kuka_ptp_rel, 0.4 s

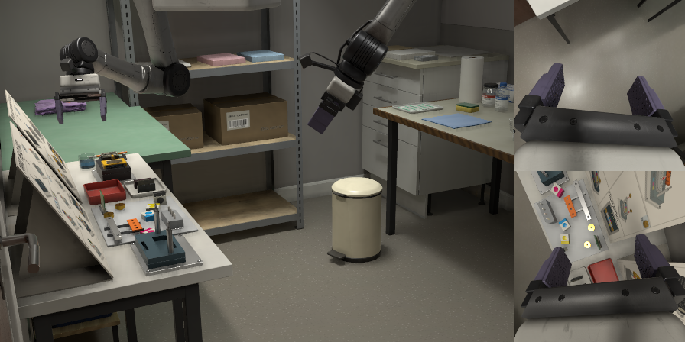R joints -19 -2 8 135 26 -90 137, 327 -200 259, 43 38 -82, 66 -75 0, 94. L joints 15 101 -80 128 -63 15 -87, 183 395 274, 12 -54 -83, -96 -29 5, 94. Torso joints 775. Base. Camera 1465 1024 601, -81 -51 -30, -52 85 -4

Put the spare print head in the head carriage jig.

R: PTP_REL {A1 0.08, A2 0.00, A3 -0.01, A4 -0.03, A5 -0.01, A6 -0.01, A7 0.01}
L: PTP_REL {A1 0.02, A2 -0.01, A3 0.06, A4 -0.02, A5 -0.01, A6 0.04, A7 0.05}
SET_base({forward 25.1, left 34.0, turn_left -5.50})
